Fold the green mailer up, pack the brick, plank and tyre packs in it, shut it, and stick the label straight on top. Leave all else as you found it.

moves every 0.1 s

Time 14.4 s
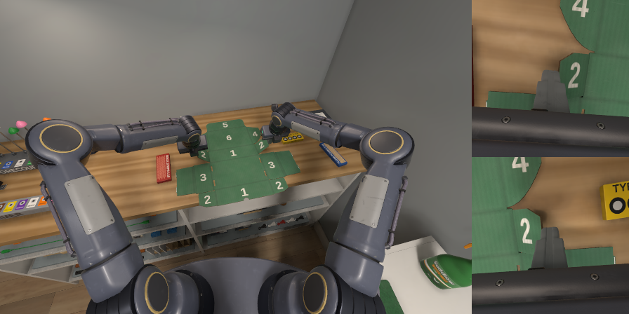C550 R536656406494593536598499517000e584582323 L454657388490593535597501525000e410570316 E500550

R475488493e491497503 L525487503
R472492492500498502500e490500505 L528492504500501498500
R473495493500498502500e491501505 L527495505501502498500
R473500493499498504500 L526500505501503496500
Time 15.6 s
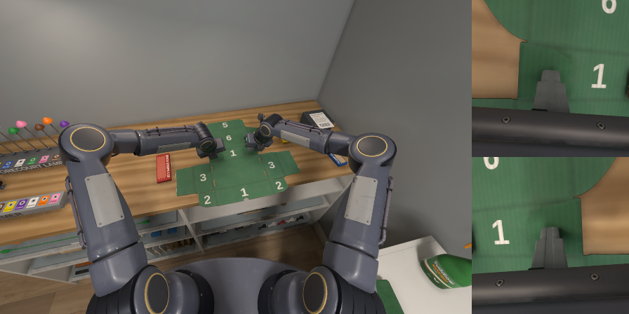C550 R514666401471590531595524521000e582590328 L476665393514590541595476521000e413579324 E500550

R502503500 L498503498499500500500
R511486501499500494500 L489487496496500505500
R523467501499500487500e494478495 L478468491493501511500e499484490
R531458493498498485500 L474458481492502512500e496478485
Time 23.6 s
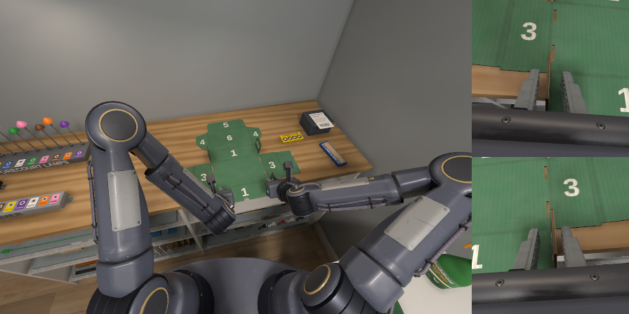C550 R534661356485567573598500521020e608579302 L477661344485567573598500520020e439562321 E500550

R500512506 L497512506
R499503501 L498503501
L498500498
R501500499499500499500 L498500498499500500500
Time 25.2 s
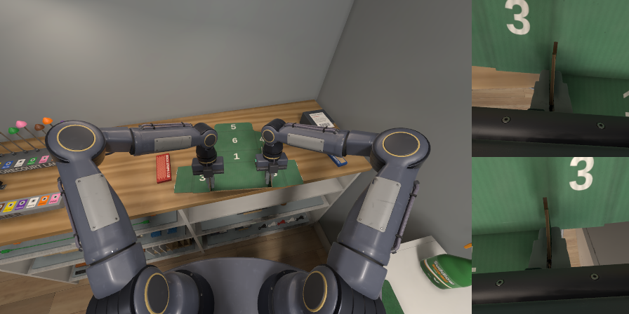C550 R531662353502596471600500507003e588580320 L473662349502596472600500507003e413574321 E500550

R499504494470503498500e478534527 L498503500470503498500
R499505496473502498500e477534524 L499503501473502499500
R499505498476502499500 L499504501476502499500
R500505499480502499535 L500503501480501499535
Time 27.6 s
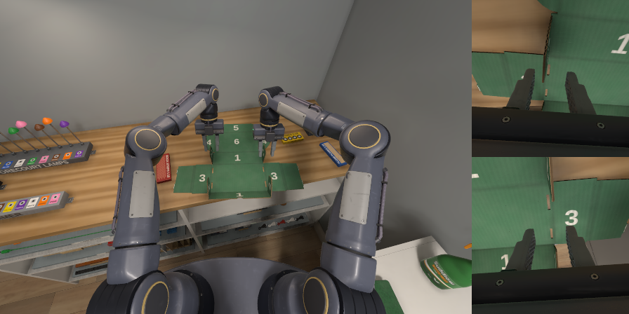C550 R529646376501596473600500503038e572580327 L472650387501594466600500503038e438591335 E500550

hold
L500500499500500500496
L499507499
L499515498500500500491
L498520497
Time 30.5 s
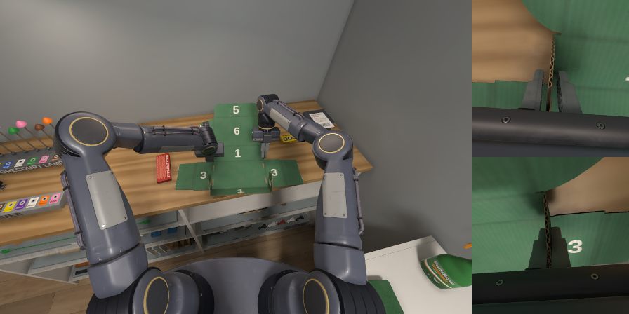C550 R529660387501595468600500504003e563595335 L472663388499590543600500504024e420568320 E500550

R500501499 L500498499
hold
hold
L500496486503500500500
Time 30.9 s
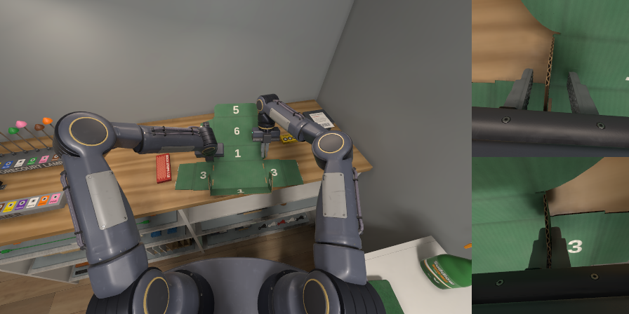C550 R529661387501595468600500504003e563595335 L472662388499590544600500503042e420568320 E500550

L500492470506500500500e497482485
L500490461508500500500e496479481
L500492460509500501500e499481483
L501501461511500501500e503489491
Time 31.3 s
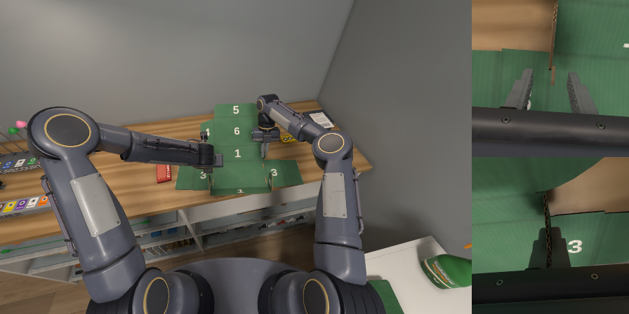C550 R529661387501595468600500504003e563595335 L472659373498584554600500503042e419559313 E500550

L501510465512500501500e504501503
L501517474512500500500
L501524483511500500500
R500500500500500500500 L500498503502500500500
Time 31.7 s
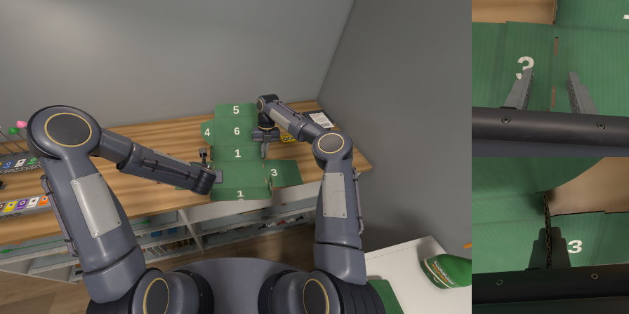C550 R529661387501595468600500503003e563595336 L472662364498578563600501503042e420560314 E500550

hold
hold
hold
hold
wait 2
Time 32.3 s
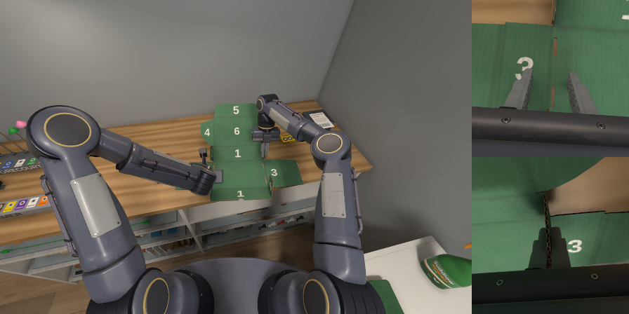C550 R529661387502594467600500504003e562595336 L472661363498578563600501502042e420559313 E500550

hold
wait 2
L501494501501500500500
L501489503502499500500
L501487504503499500500
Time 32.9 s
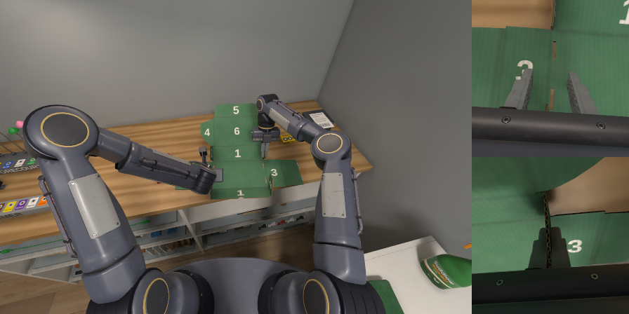C550 R529661387502594467600500504003e562595336 L472659364498577564600500503042e420558312 E500550

L501488503
L501492502
hold
hold
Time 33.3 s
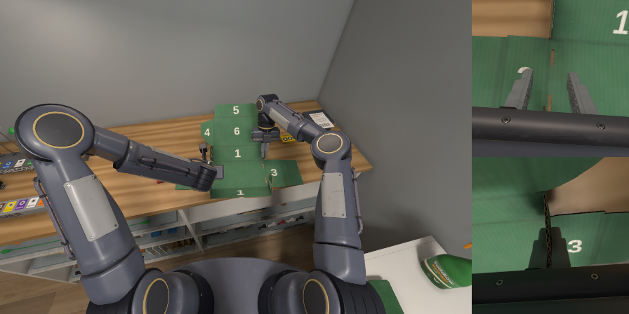C550 R529661387502594467600500504003e562595336 L472656365498576565600500503042e421557310 E500550

hold
L500502491504500500500
L500504483508500500500
L501505481510499500500
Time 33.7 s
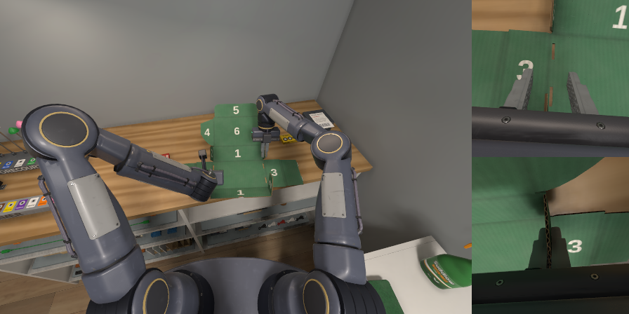C550 R529661387502594467600500504003e562595336 L472657361497570571600500503042e421558312 E500550

L501506483510499500500
L500512487509500501500
L500516491509500501500
L501514499
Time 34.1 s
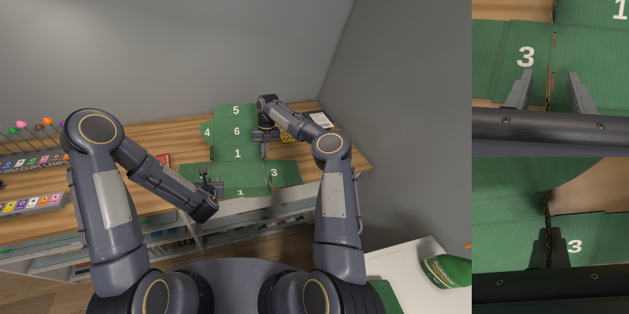C550 R529661387501594467600500504003e562595336 L473663356497561579600500504042e425566321 E500550

L500510506502500500500
L499504509
L499502510
L499501512499500500500
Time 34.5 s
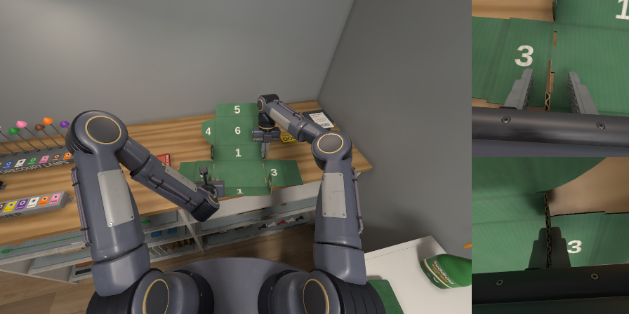C550 R530661387501595468600500502003e563595336 L473664360497560580600500504042e425569323 E500550

L499500512497500500500
L499500513495499500500
L499500514493499499500
L500501514492499499500
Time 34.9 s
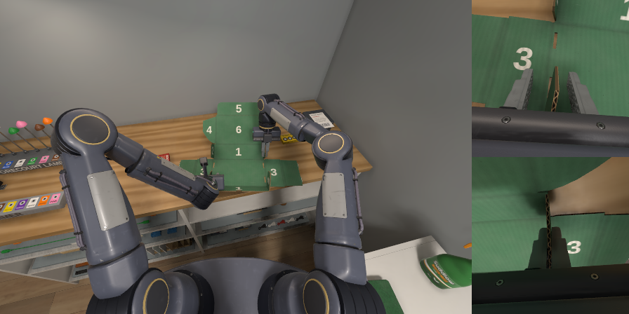C550 R530661387500595469600500501003e563595336 L472663364497568573600500504042e423565319 E500550

L500503513492500500500
L500505513493500500500
L499506514494499499500
L499508514494499499500
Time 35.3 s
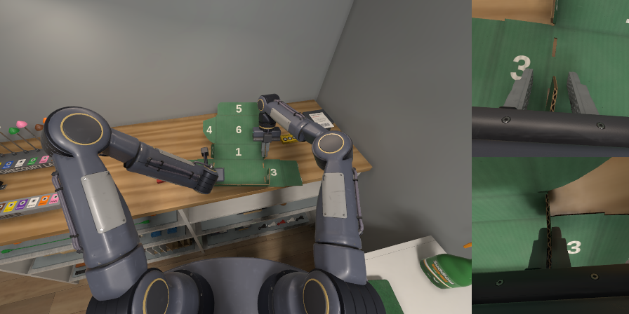C550 R530661388500595469600500501003e563595336 L472664369498576565600500504042e422562317 E500550

L499510514494499500500
L499511513495500500500
L499512512495500499500
L498511508
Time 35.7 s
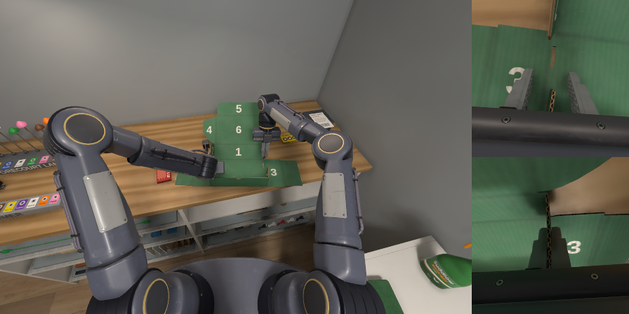C550 R530661387500595468600500501003e563595336 L472666374498583556600500504042e422563317 E500550

L498508503
hold
hold
R498501495509499499500 L499506502503501500484
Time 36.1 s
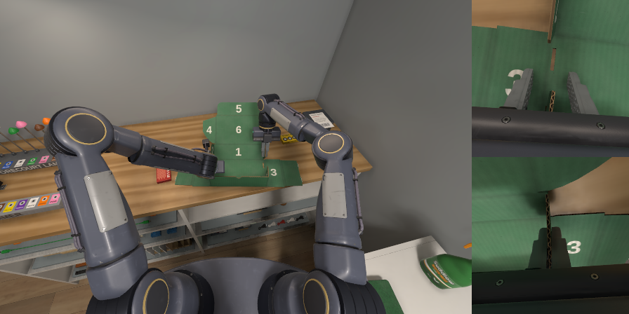C550 R530661387501595470600500501003e563595335 L472666374498583555600500503042e423563317 E500550

R499501493519499499500 L499506505503502500500
R500502491522500500500 L499506507503502500500
R500503492521500500500 L498506509503502500500
R499504493521500500500e523477481 L498507511502502500500
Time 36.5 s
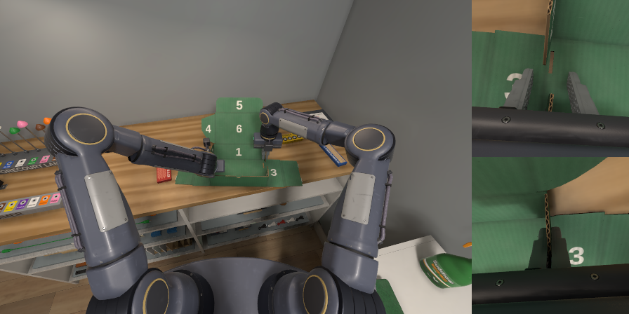C550 R530661385500600502600500499003e577583328 L473666377500583556600501500042e422563319 E500550

R500504493521500499500e519479481 L498508511502502500500
R500505493520501500500 L498508509
R501506494520501500500 L498508506503501499485
R501507494520500500500 L498507504
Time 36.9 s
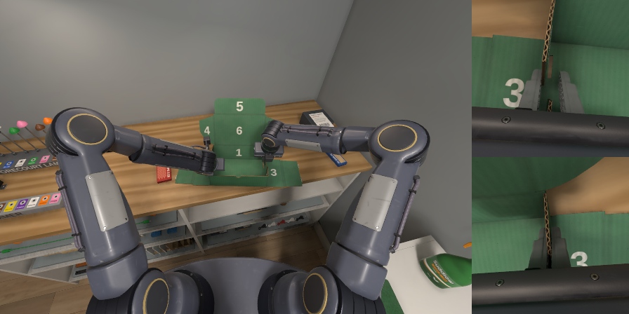C550 R530663383501594533600500497003e583573320 L473666378501583556600500498020e422564319 E500550

R501508494520500499500 L498506503502500500480
R501509494519500499500e497491495
R501509494517500499500e500499500
R500507495510500500500e500503502
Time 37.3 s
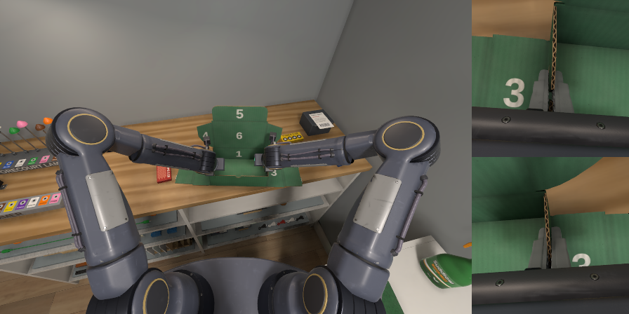C550 R530664382501581559600500498003e582568317 L473666378501583555600500498004e422564319 E500550

hold
hold
hold
R500505497499500500523
hold
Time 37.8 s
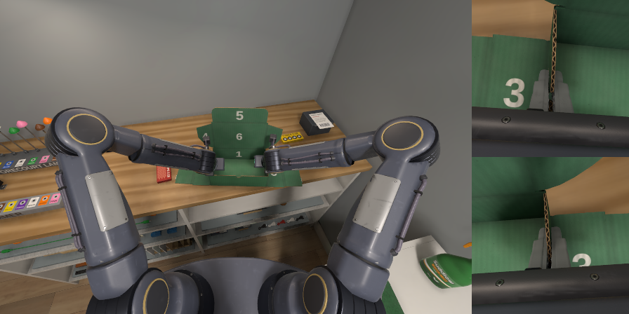C550 R530664382501580560600500498003e582568317 L473666378501583555600500498004e422564319 E500550

hold
hold
hold
hold
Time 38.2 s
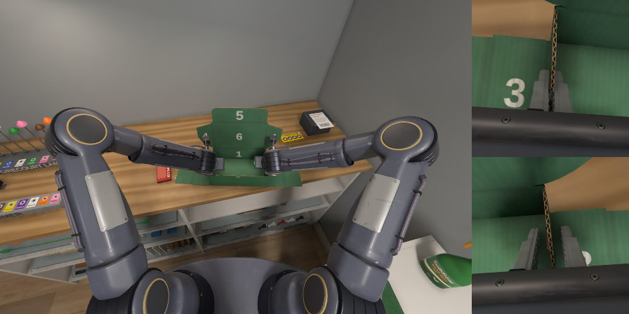C550 R530666381501581559600500498026e582569317 L473666378501583556600500498004e422564319 E500550

R500486497
R500462493500500500500
R507448491497500502474
R519449492493499505500
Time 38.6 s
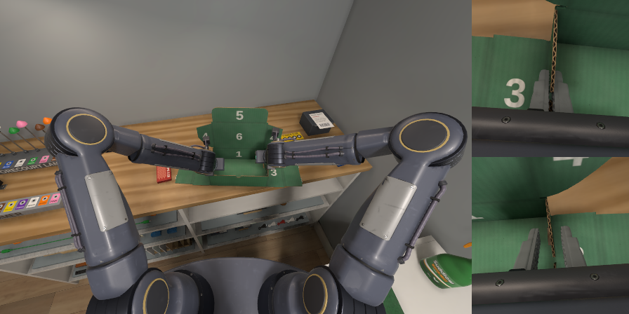C550 R531653379500582558600501498026e583559308 L473666378501583556600500498004e422564319 E500550

R533463496488499509500e530487461
R545482501484498514500e542510473
R540495503486497513500
R521499502493498507500
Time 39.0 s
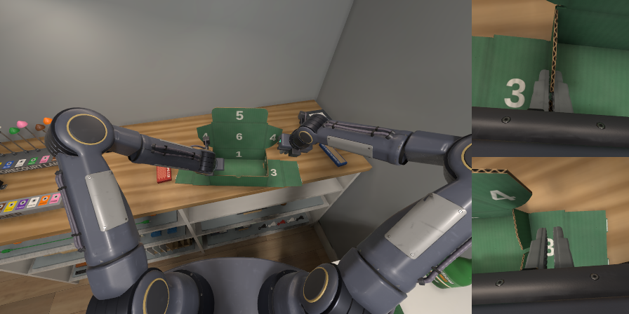C550 R547643378485590541598517499000e597560295 L472666378501583556600500498004e422564319 E500550

hold
L499506502
hold
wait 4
R499500500
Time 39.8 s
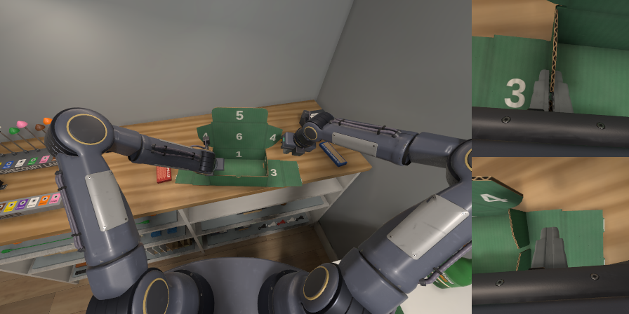C550 R548643378483590539598519499000e598560295 L473666378501583556600500498003e422564319 E500550

hold
hold
R500500500
hold
R502500499499500501500
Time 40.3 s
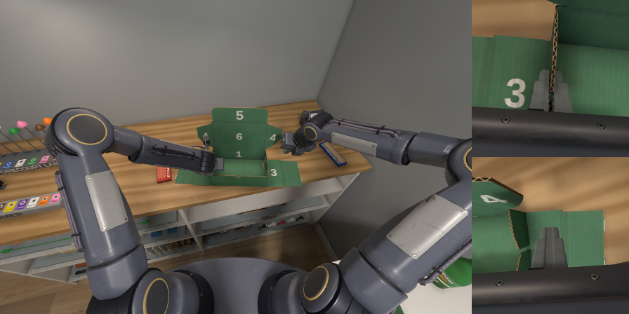C550 R548643379483590539598519499000e598561296 L473666378501583556600500498003e422564319 E500550

R515501499498500506500
R529503499496500511500
R536504499495499514500 L499506502502500497500
R537504499495499515500e534533486 L499506502502500493500
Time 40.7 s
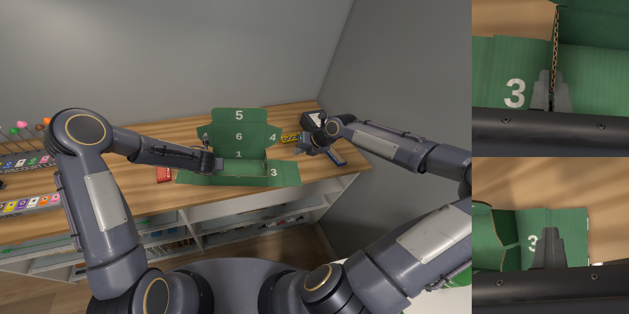C550 R560644378468589534594535498000e607567291 L472666378503583556600498498003e421564318 E500550

R536503499496499515500 L498505502502500488500
R533505499496499513500 L498505502502500485500
R517514499497499508500 L498505502502500484500
R499522500 L498506502502500486500
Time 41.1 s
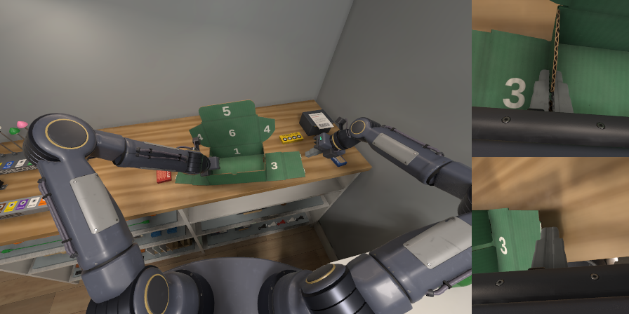C550 R571649378454584529587549497000e617580288 L472666378520581555597477499003e413565316 E500550

R483521501 L499506502502500492500
R474513501 L499506502502500497500
R475495500
R481479499500500500530e493489502
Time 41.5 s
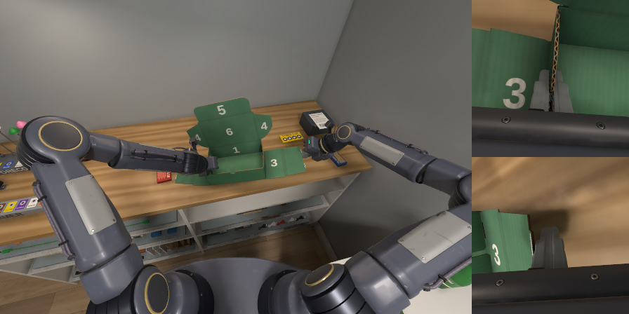C550 R562651379454584529587549497000e616581292 L472666378523580555596473499003e411566314 E500550

R481479499500500502500e496493501 L500506502502500502500
R477488500500500505540e498500504 L500506502502500504500
R474498501500500507540e500507506 L501507502502500506500
R474502501501500508540 L501507502502500508500
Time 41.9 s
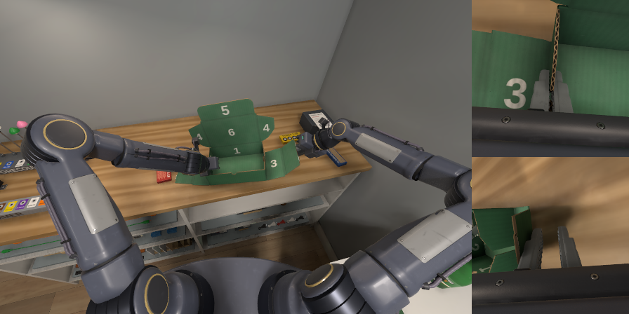C550 R552647379448580529583555497026e615580293 L472666378517581556598480498003e413565315 E500550

R482504500501500508540 L501507502502500509500
R488505500500500508540 L501507502501500508500
R492504500500500508530 L501507502502499507500
R491502500501500508500 L501506502502499507500
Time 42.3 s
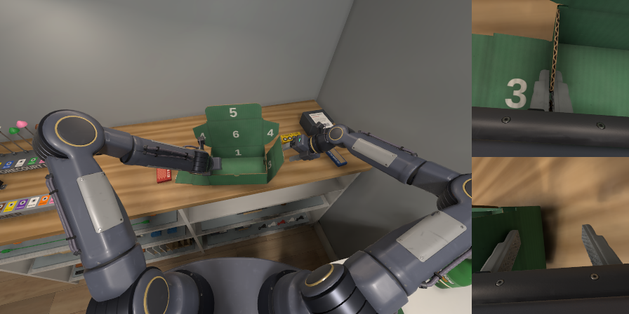C550 R547649379438573529576565497077e617586294 L472666378508583556600492498003e418564317 E500550

R484501500501500507500 L501506502502499508500
R475500500500500506500 L501506502503500507500
R467500500500499505500 L501506502503500504500
R464501500
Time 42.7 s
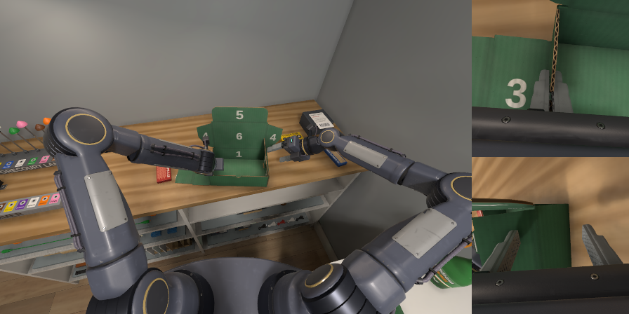C550 R536650380433568529570571498077e616590298 L472666378502583556600499497003e422564318 E500550

R467502500e489498516
R473503500e490499514 L500506502502499501500
R480505500e492500511
R485507500500500498494e492497509
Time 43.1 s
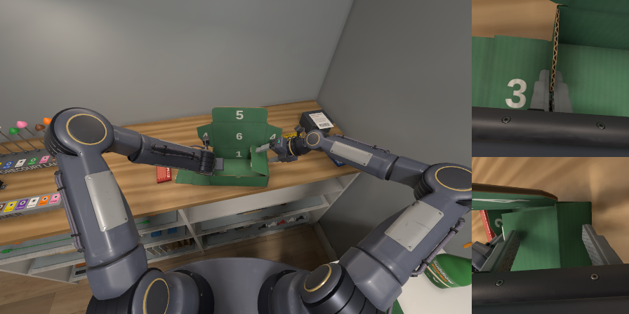C550 R526652380432568529570571498077e612590303 L472666378501583556600500498003e422564318 E500550

R490509499500500494500
R494509499500500488489
R496509499499501480500
R496508499499501474488
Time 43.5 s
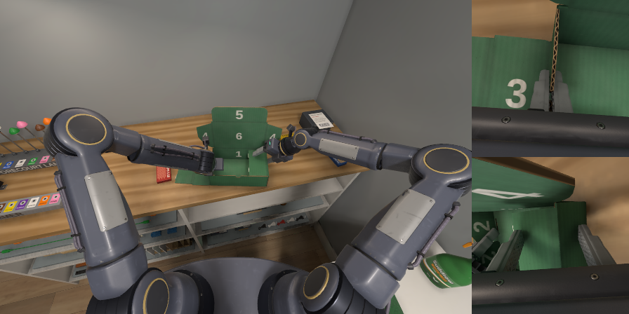C550 R524656380450581529584554497065e603579308 L472666379501583556600500498003e421564319 E500550

R495509499500501472500
R495509499500500473490e448469515
R497511499501501474500e452479514
R496511499503501478490
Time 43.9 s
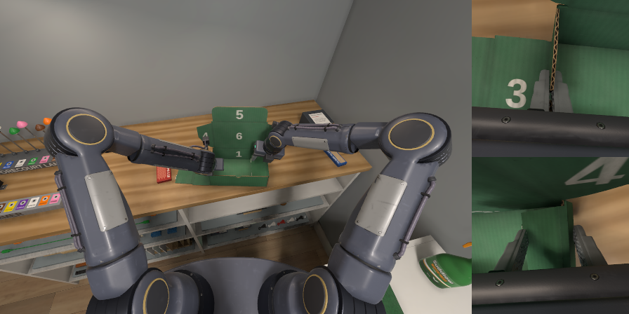C550 R525659380486594531599516496051e581564314 L472666379501583556600500498003e422564319 E500550

R498513499505501482490
R498515500506501488490
R500514500510500494490
R500512499514500499490
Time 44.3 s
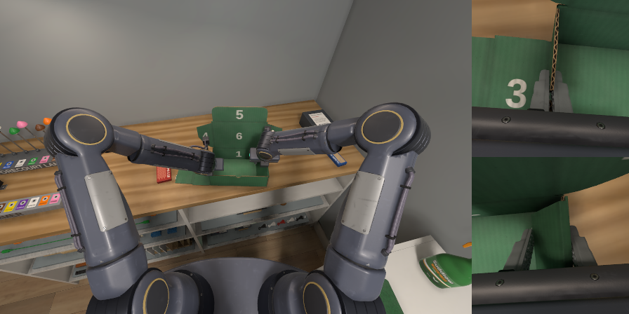C550 R527663381503590544600498496036e568559316 L472666379501583556600500498003e422564319 E500550

R503509497515500501469
R504504496515500501490
R502499496510500501490
R501498496504500500493
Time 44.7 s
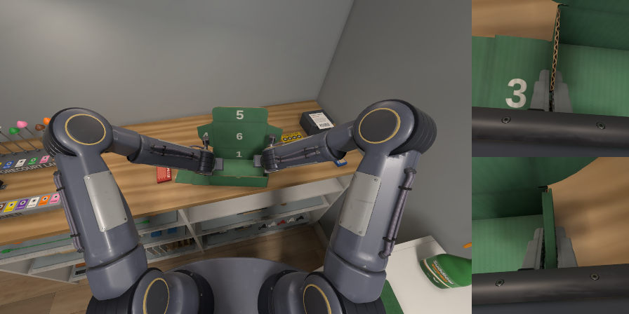C550 R530664380503582557600500495012e565556313 L472666378502583556600500497003e422564318 E500550

R501498498502500500494
R500498499501500500492
R501499500501500500479
hold
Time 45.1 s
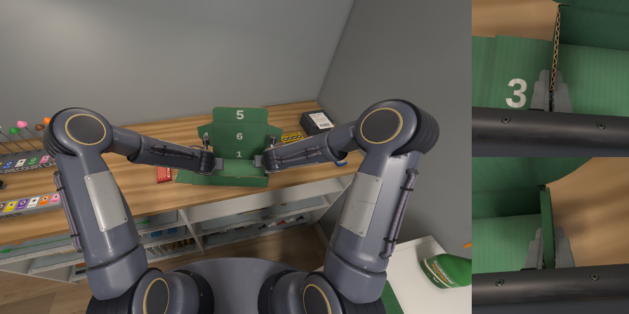C550 R530663379503582557600500495009e566555312 L472666378502583556600500497003e422564318 E500550

R499499500
hold
hold
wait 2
R499504500501499500507
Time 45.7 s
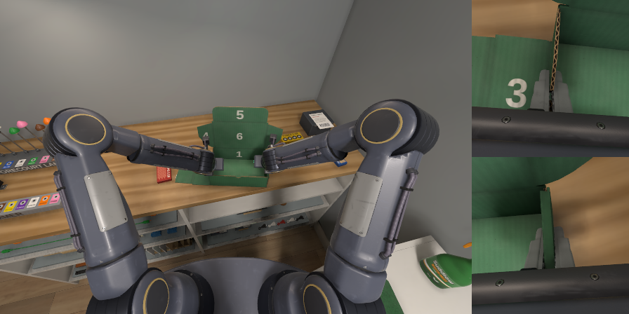C550 R530663379503582558600500495009e566555312 L472666378502583556600500497003e422564318 E500550

R499509500
R499512500
R499516500
R499518500500500501507
